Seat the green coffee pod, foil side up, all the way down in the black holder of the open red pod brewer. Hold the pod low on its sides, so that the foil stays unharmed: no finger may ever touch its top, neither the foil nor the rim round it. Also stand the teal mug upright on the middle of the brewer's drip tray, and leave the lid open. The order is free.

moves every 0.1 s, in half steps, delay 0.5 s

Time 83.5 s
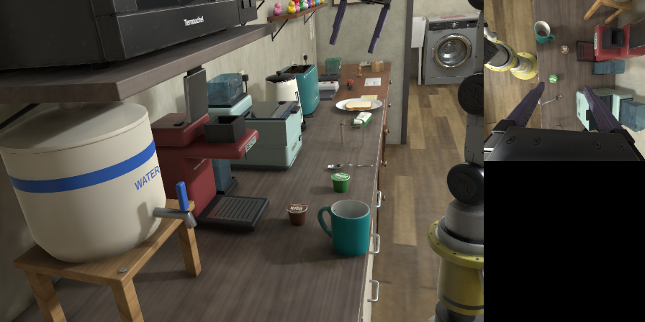C523 R562536492465593487414473543080e613509441

hold
R501506496497500501500
R498516489494500501500
R497536476489502502500
R497556462482504505500
R497572450477504506500
R495582443474504507500
R494586441471504507500
R495586439471504507500
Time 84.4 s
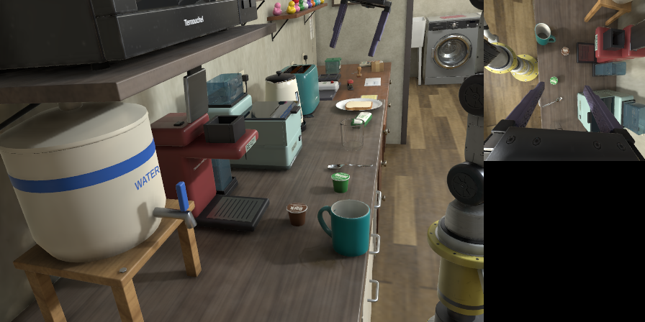C523 R562540489464592483414475545080e614509439

R495586439471504507500
R494586441471504507500
R494584441471504507500
R496584442474504507500
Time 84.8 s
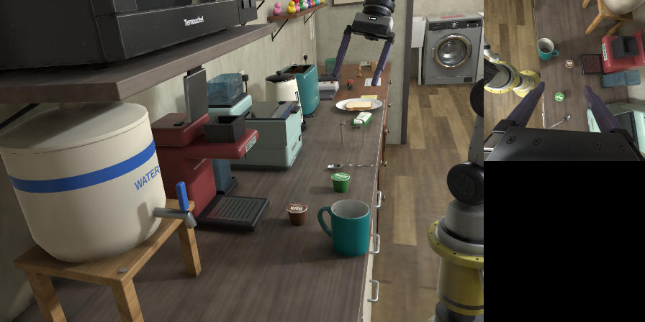C523 R561557478458585467417480552080e617509432

R496584442474504507500
R496584442471504507500
R495580446472504505500
R495572451477504506500
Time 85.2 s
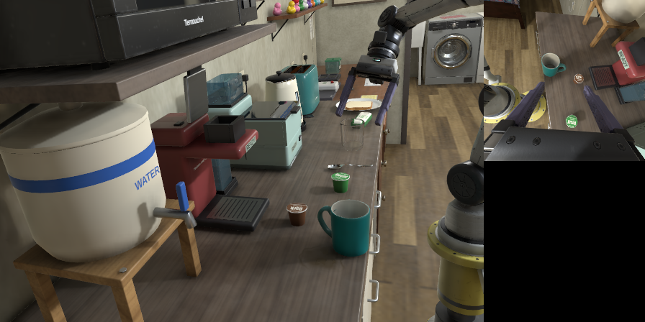C523 R559574466453574452420486558080e618510431

R498556460482504505500
R498536474488502504500
R499520487494500501500
R501508496498500499500
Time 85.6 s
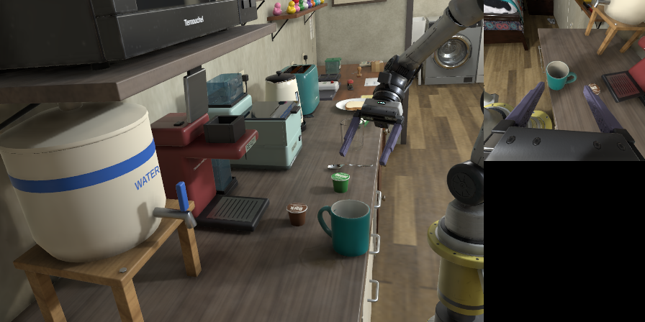C523 R558593453447560440422495562080e615511436

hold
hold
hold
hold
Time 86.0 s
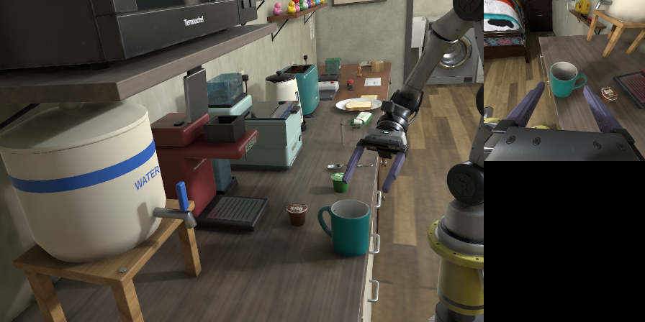C523 R557603446444550434423499564080e611513447

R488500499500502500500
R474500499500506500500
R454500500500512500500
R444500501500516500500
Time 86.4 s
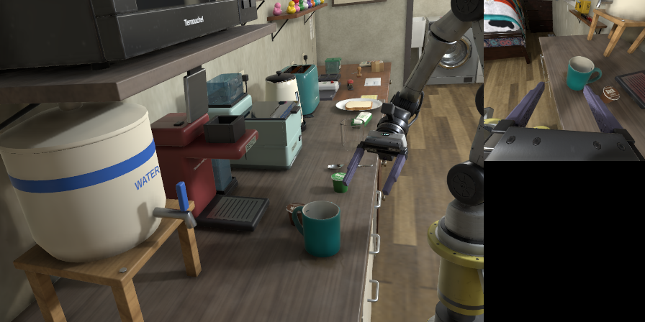C523 R557604445444550434424500564080e610514448

R451500501500514500500
R466498501500510500500
hold
R496500499
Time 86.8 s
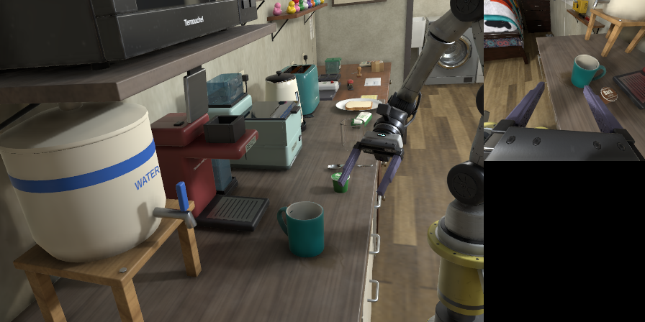C523 R552604445441550437427500568080e609514447

hold
hold
hold
R499500497500504500500
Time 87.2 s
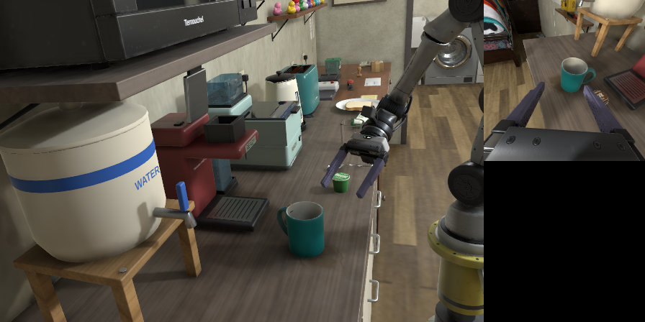C523 R544604446437550441432500573080e608514447

R498500496501510498500
R495500489502520497500
R493500486502528494500e545502441
R491500484502534494500e561512428
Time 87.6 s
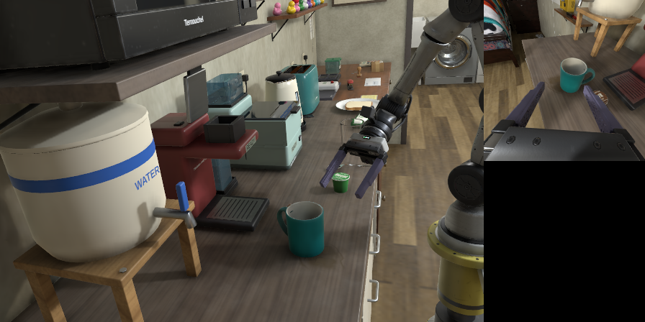C523 R544604445437550441432500573080e608514447

R491500482502536494500e576520426
R491500482503538492500e590526435
R493502481503538492500e601532457
R495500482503534492500e601534486
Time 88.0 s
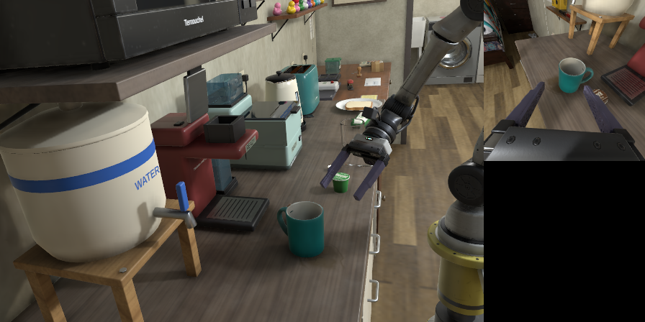C523 R543604443431553451443501582080e614513439

R494500484503532495500e592534521
R494498487503532495500e576530551
R496500488502530494500
R494498487502530494500
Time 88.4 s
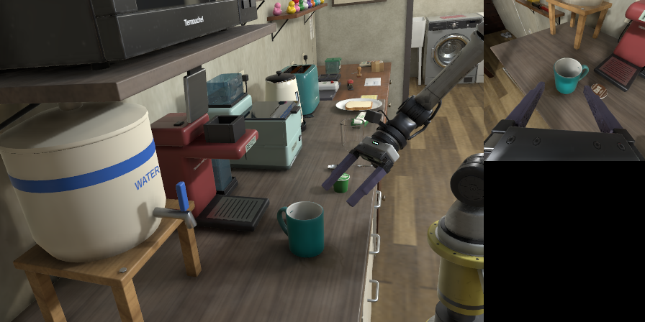C523 R541604440423557470464502593080e627517427

R496500485502530494500
R497502486503528495500
R498500489502522497500
R500500493502514497500
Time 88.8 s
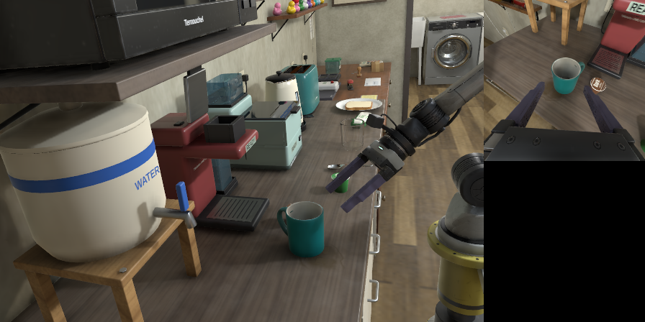C523 R539604436421561492491502600080e649525435

hold
hold
hold
hold
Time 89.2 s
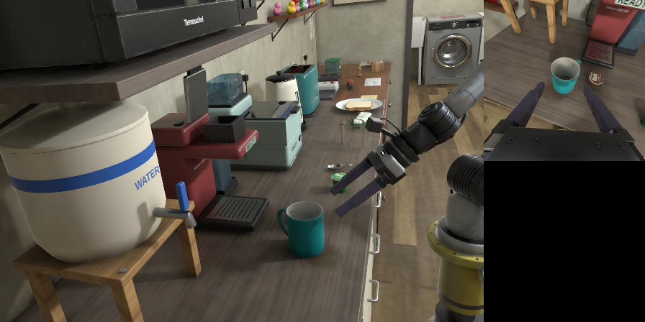C523 R539604433423564508511501599080e646528451

hold
R490508501499500504500
R479520503501500510500
R468534505503500517500e486552488
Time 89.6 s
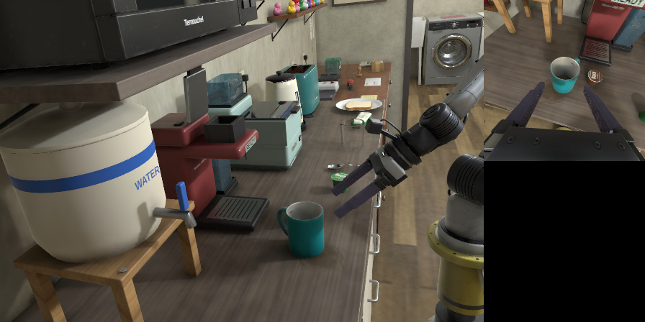C523 R539604433424564511514500599080e644527452

R457546507503500524500e480570487
R453548505502500523500e476572482
R456542504502500518500e476562482
R462530506502500511500e473540482
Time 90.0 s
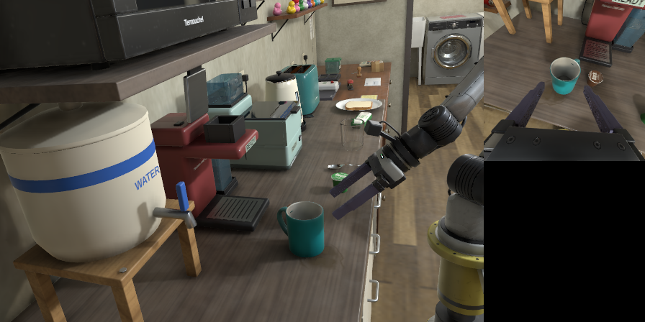C523 R537605433423563511514500599080e643528451

R466522504e470520480
R469516503e469506482
R476514503e471502485
R486508503499500502500e482500491
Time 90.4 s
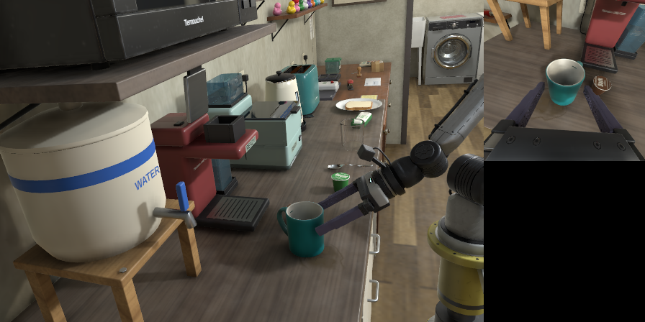C523 R527616434414549512514500599080e638544447

R494504501
hold
R500498500500500500460
R500498500500500500460
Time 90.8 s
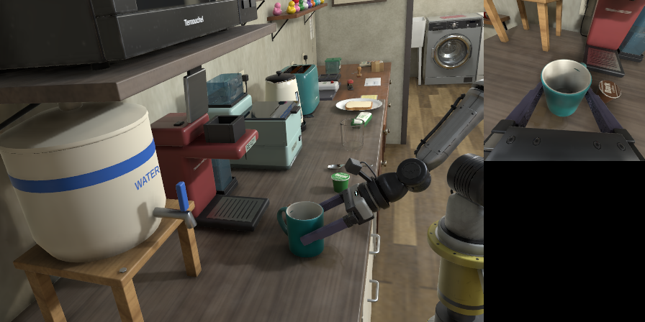C523 R521620435413547513514500599080e632547444

R500500500500500500490
R500500500500500500490
R500500500500500500490
hold
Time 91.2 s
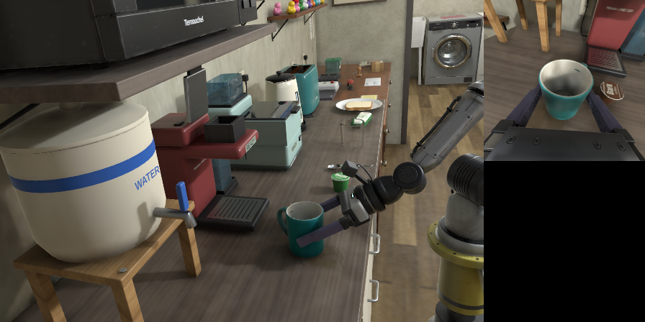C523 R519620435413547512514500599080e630547443

hold
hold
hold
R500488500
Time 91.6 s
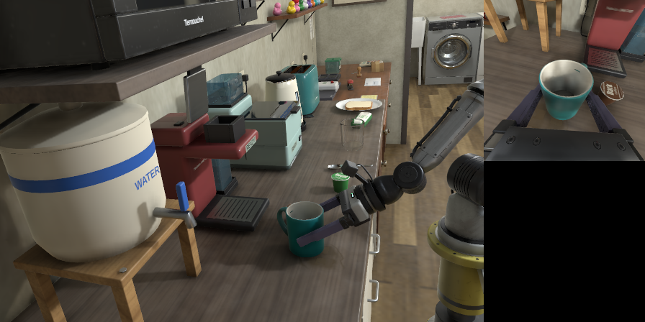C523 R519620435413547512514500599078e630547443

R500472500
R496448502e503454499
R492432509500502500500
R474438535500508500500
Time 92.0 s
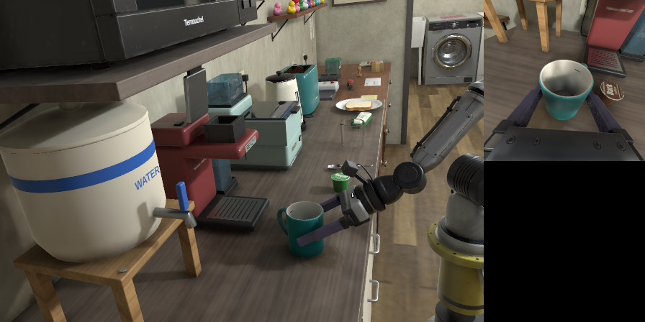C523 R519620435413547512514500599078e630547443

R454458561502514501500
R442480576502516501500
R438494581502518501500
R442500579501518503500
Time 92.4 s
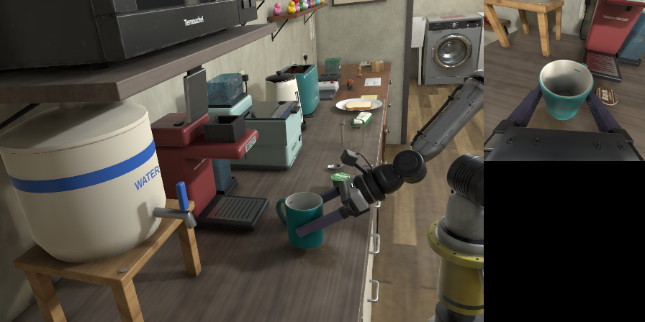C523 R519611436413548513515500599078e631538443

R449502569501516503500
R464502550500512500500
R479500532500508500500
R488498514
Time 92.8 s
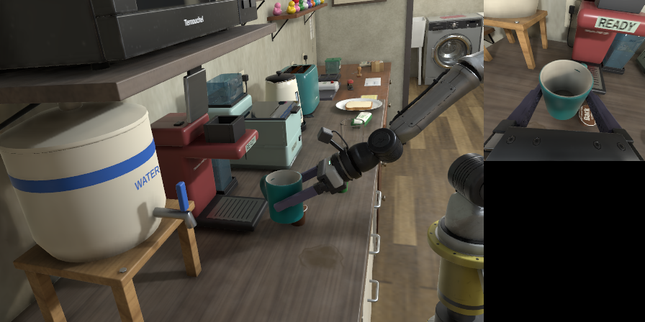C523 R507605452415548523526500597078e622536439

hold
hold
hold
hold
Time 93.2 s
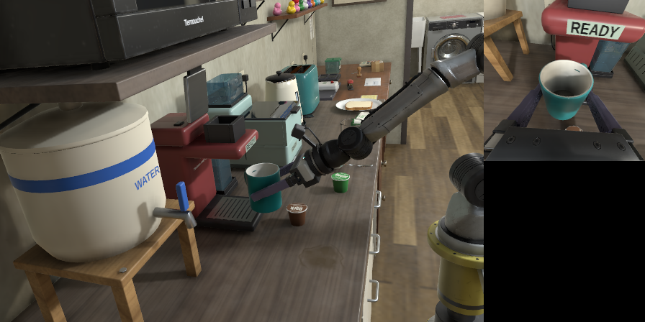C523 R499606463417548530534500594078e613538439

R491500506
R478502514
R458508530
R443514541e442518511
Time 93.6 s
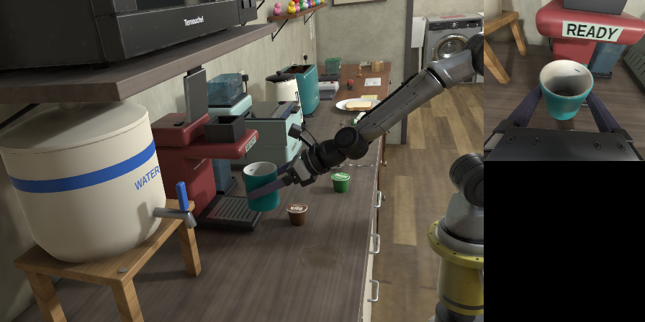C523 R498606464417547530535500594078e612538439

R440514546e434516516
R445514543e440516518
R461516529e458518513
R478518514e476518508
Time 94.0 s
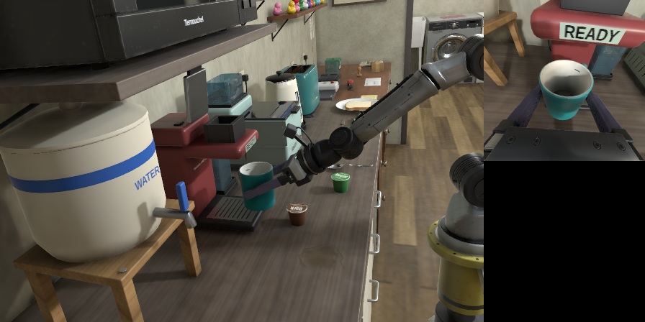C523 R493607467417547530534500594078e607540440

R491518506e488514504
R499518502500500500510e492510502
R500510500e497506501
Re497502501
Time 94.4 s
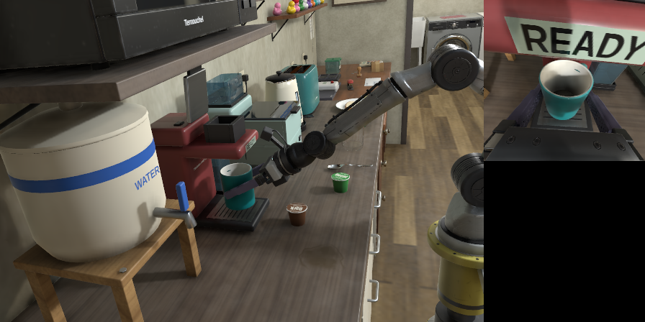C523 R483610475417548530534500594078e597542442

hold
hold
hold
hold
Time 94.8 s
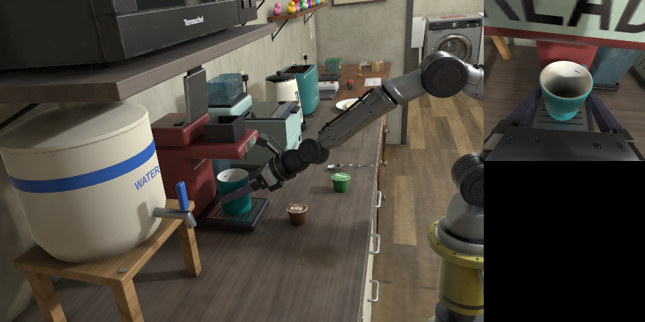C523 R481614477417547531535500594080e593546444

hold
R509496497e507490497
R523486491e518478495
R544472484e543468490
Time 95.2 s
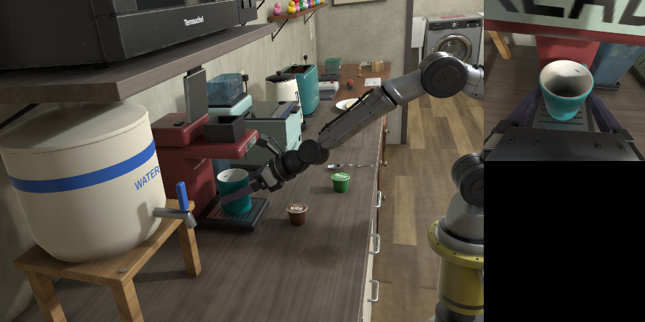C523 R481614477417547530535500594080e593546444

R565466479
R585468485500508500500
R597478495500516500476
R600496512498526499500
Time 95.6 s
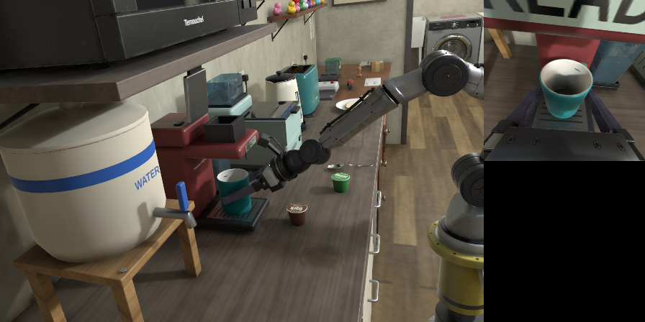C523 R482614476417547530535500594080e593545443

R602512527498534496500
R603520533498538496500
R603522533498538496500
R603522533498538496500
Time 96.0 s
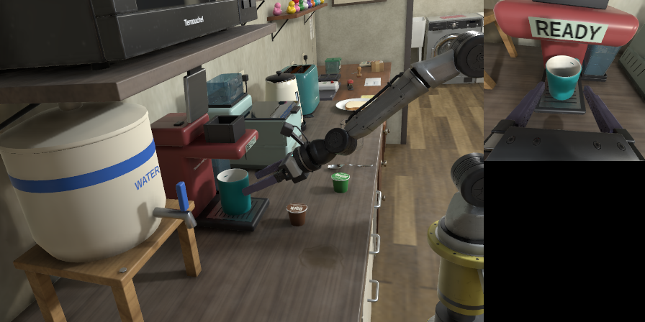C523 R501606472419547535540500592080e610535439

R605522534499540497500
R605520534499540497500
R603520533498538496500
R596520529498536496500
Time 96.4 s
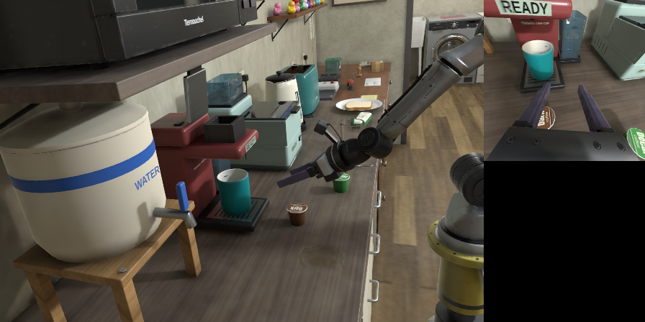C523 R523610478431549553562501579056e619529438

R585516524499532497500
R563512518499524497500
R540508512498516499500
R520504506
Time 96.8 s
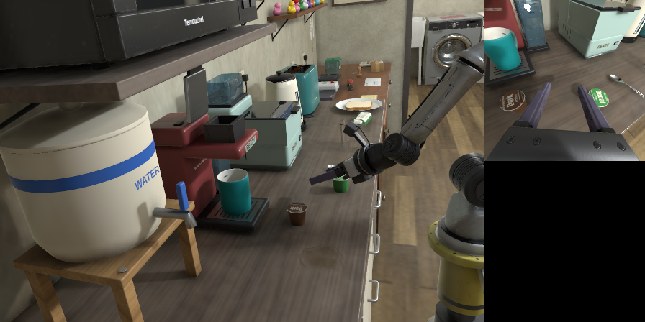C523 R545614485449551570581501559056e625528438

hold
hold
hold
hold
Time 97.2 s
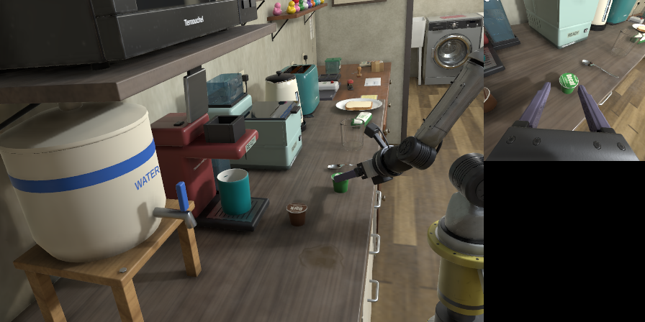C523 R559617489463552577590500543056e629527438

R499504502504500501497
R498512503508500503500
R496524507511500505497
R496534509516500508500
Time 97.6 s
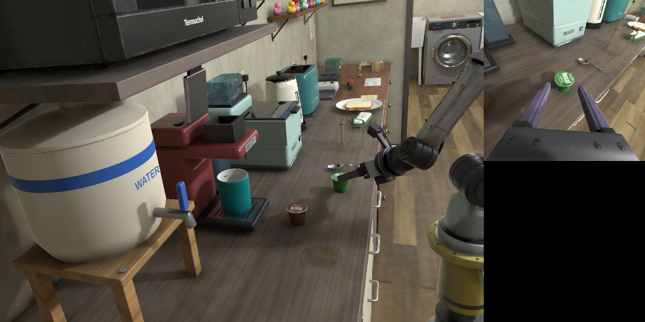C523 R560617489464552577591500542056e629527438

R495540511519500511497
R492540512522500510500
R492530516516500508500
R491520520511500505500e456526502
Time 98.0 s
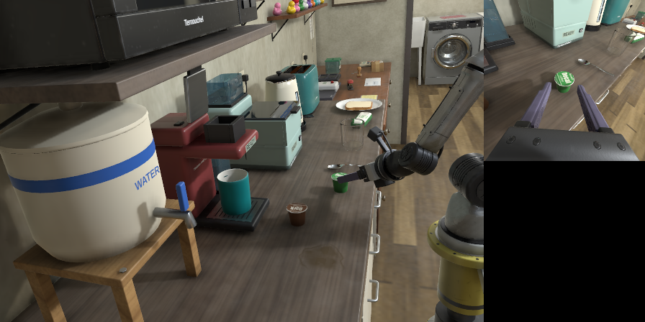C523 R560620490463547580591500542050e625530438

R491510520508500503500e460512502
R493506517e471506504
R496502509502500501500
hold
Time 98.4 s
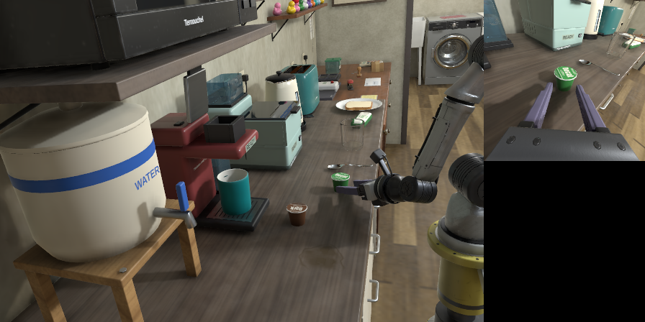C523 R558627493460533586591500542047e613541439

R500500500
R500500500500500500497
hold
R500500500500500500497
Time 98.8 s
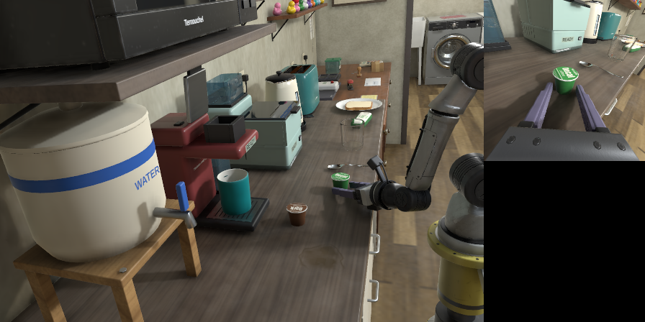C523 R557629496460529587591500542047e607543439

hold
R500500500500500500497
hold
R500500500500500500497
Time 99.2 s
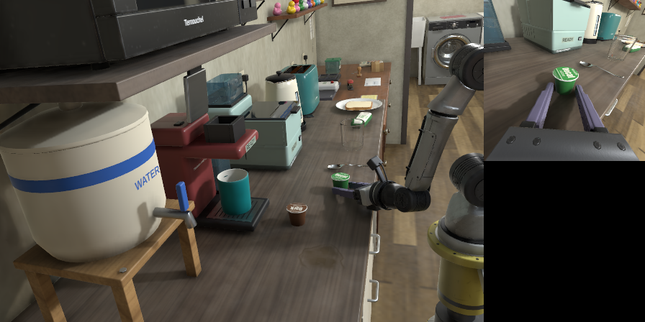C523 R557629496460529587591500542044e607543439

hold
hold
hold
R500488500
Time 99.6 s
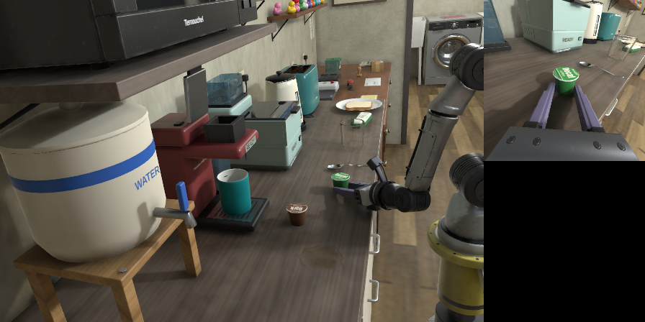C523 R557629496460529587591500542038e607543439

R500472500
R497448498500498500500
R492428494500496500500
R478416486500490500500
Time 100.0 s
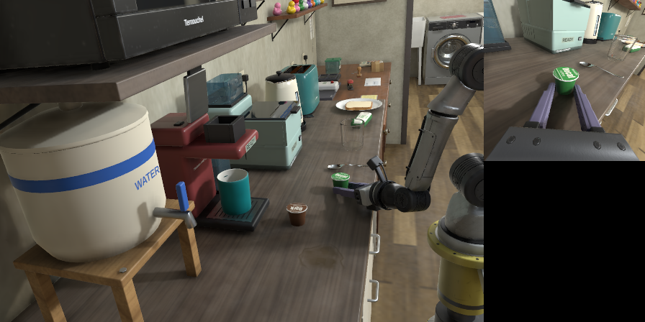C523 R557629496460529587591500542038e607543439

R463414473500484500500
R446420459502478501500
R434430451502472501500
R429436448500470500500
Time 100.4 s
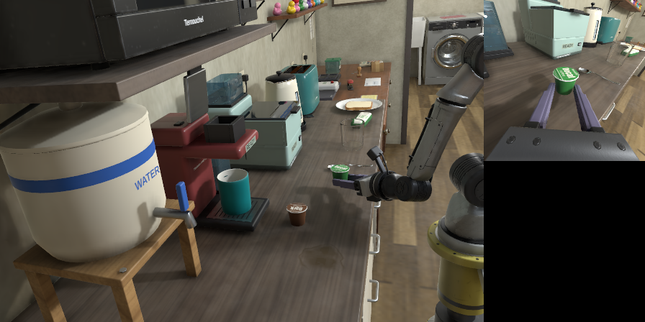C523 R556618496459529586590500543038e615536438

R427436447500468500500
R427436444500468500500
R427438444500468500500
R430438443500468500500
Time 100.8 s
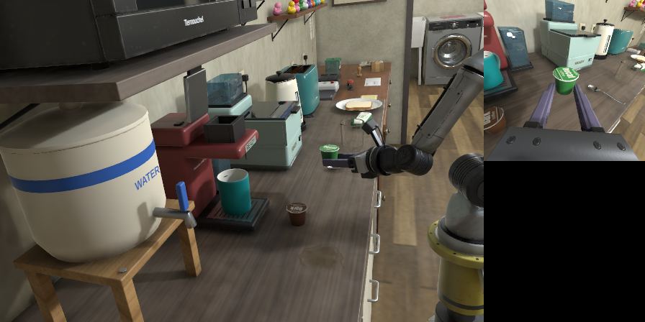C523 R545601487445528579582500557038e627528439

R431438444501468503500
R436442448501470503500
R445448456500474500500
R461464469500482500500
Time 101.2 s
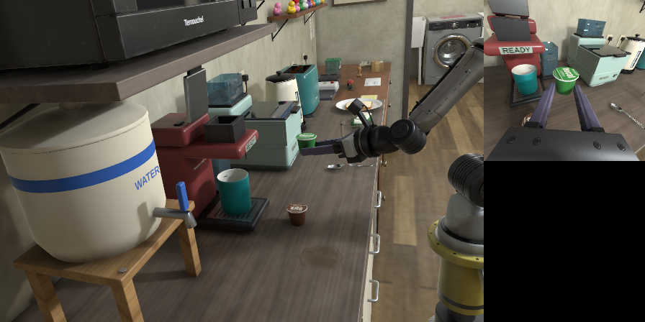C523 R529588476429529564566500575038e631525440

R477478480500488500500
R489490491
R497496498
hold
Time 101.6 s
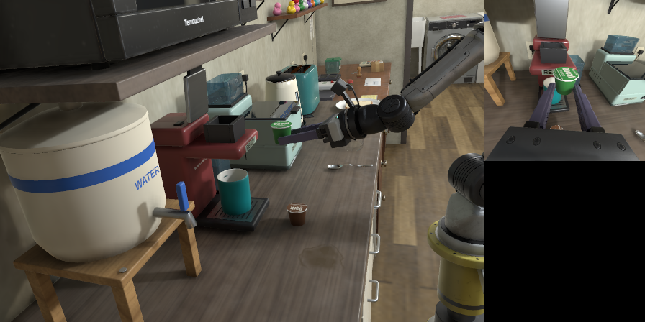C523 R516576466417528549551500586038e631523440

hold
hold
R493496503
R483492508
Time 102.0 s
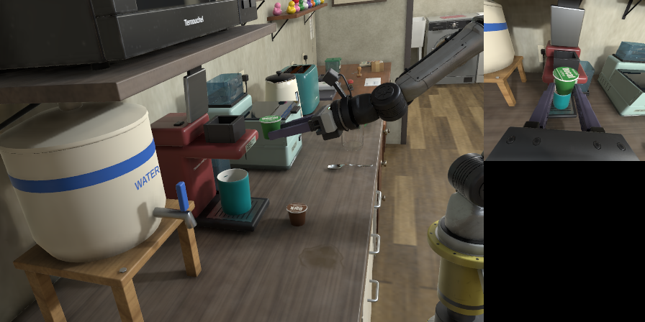C523 R512572462414529542544500590038e631521440

R468482515
R458476520
R454472522
R457474522
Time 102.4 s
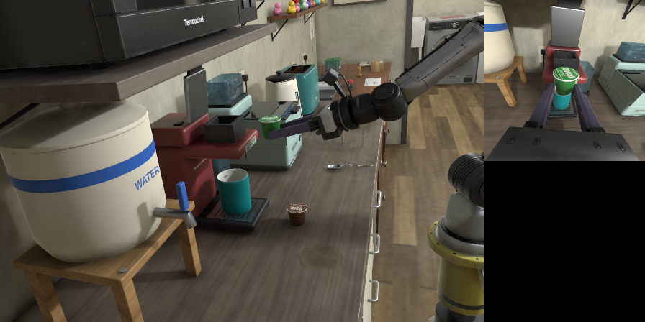C523 R511572462414529542544500590038e630521440

R467480517
R479488510
R487494506
R492498504
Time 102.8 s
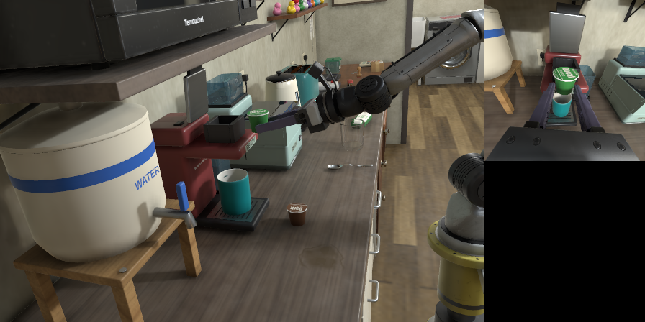C523 R504568466414529542544500590038e625520439

R496490502
R494484501
R476484510
R454494522
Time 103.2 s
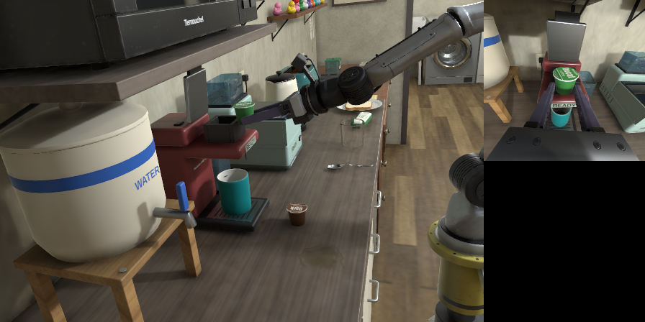C523 R497564469414529542544500590038e619518438

R451502523497500493500
R461508519493500486500
R478508512491500482500
R491508506490500479500
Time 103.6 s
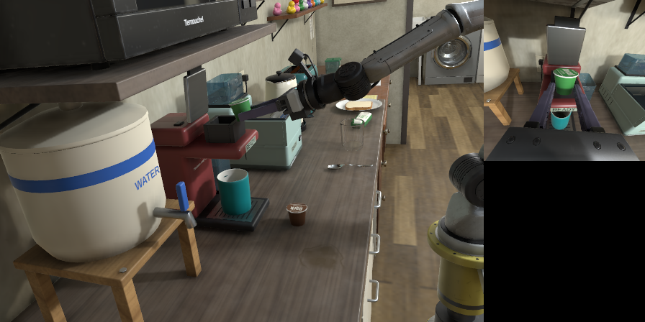C523 R496561469414529542544500590038e618518438

R497506501492500483500
R498506499495500489500
hold
R500500500498500499500
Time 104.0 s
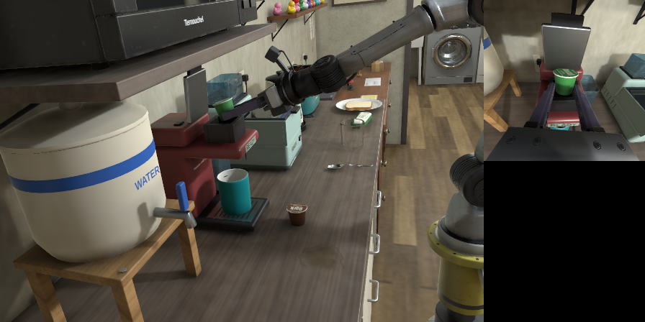C523 R486562474417538541544500590038e606513440

R500498500
hold
R500500500501500498528
hold
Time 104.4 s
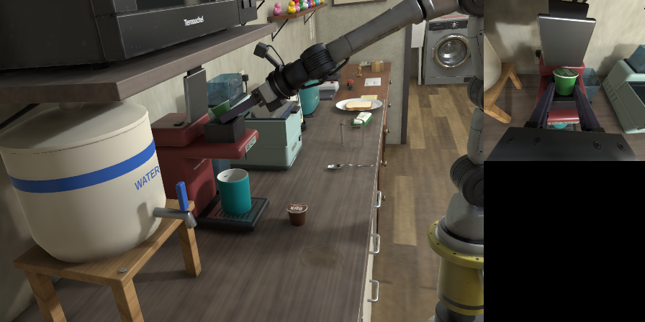C523 R486563474421547539544500590038e604510440

hold
hold
hold
R507498497501500503500
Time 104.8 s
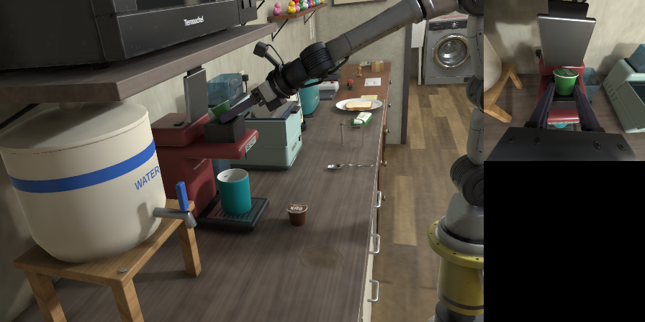C523 R486563474421548539544500590046e604510440

R517498492501500506500
R533496483503500507500
R550494476505500511500
R567496468
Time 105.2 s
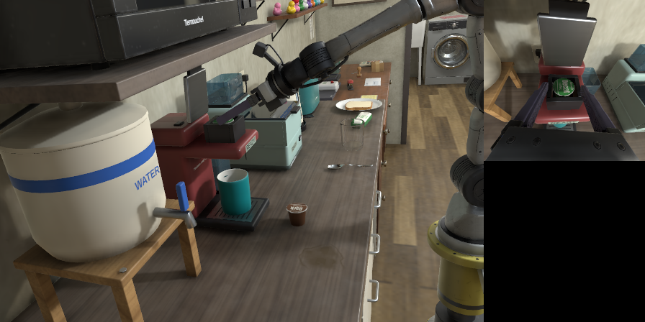C523 R486563474421548539544500590066e604510440

R578498463
R576498466
R566500470499500497500
R547502476498500496500
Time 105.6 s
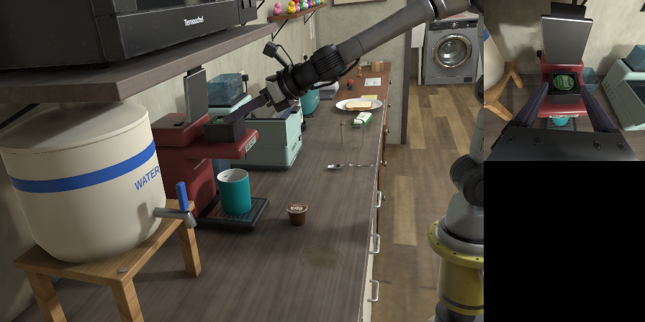C523 R491562472419544540544500590066e608511439

R529500486
R514502493499500497500
hold
hold
